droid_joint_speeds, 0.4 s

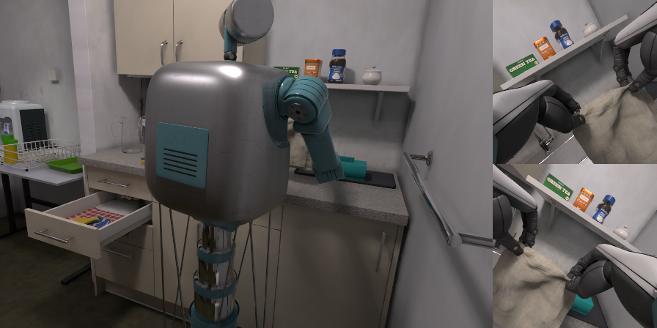R joints 42 6 -29 126 3 -96 37, 513 -66 577, 43 24 -87, 90 0 44, 0, tips 15 39 123, 21 53 125, 4 55 125. L joints 42 2 -28 125 0 -96 35, 513 57 577, 43 -24 -87, -90 0 -44, 0, tips 18 -41 124, 22 -55 126, 4 -54 125. Torso joints 400. Base. Camera -702 -543 706, 82 52 -25, 54 -84 5

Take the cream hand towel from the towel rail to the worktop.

[0.05, 0.12, -0.03, -0.09, 0.10, 0.11, 0.08, 1.00, 0.000, 0.000, 0.000, 0.000, 0.000, 0.000, 0.000, 0.000, 0.000, 0.06, 0.06, -0.07, -0.12, 0.04, 0.09, 0.10, 1.00, 0.000, 0.000, 0.000, 0.000, 0.000, 0.000, 0.000, 0.000, 0.000, 0.001, 0.000, 0.000, 0.000]
